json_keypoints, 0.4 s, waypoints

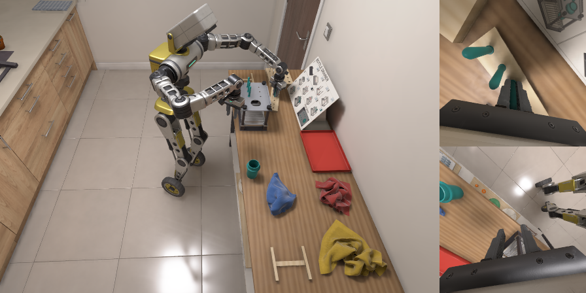R 430 -142 228, 0 0 -100, -99 13 0, 33. L 536 379 36, 0 0 -100, 86 -51 0, 11. Base. Camera 825 -1172 1238, -27 60 -76, 90 44 3
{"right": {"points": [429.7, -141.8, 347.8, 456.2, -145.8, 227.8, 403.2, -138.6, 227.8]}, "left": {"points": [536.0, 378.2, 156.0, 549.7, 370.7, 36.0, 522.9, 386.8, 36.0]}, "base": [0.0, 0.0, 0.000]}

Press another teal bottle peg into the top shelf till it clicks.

{"left": {"points": [547.9, 353.5, 200.2, 557.0, 348.7, 80.3, 539.6, 359.2, 80.2]}}
